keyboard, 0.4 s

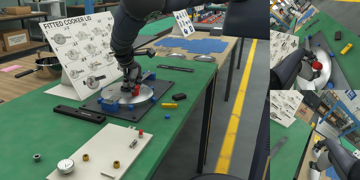R 375 144 1498, 0 100 0, -82 0 58, 40, tips 15 19 124, 24 75 125, 6 74 125, -10 40 66, -21 39 60. L -4 379 908, 0 100 -1, -30 -1 -95, 34, tips 15 -22 124, 23 -71 126, 6 -71 125, -10 -40 66, -21 -39 59. Camera 457, 0 39 92, 100 1 0

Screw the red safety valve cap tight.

L> q22
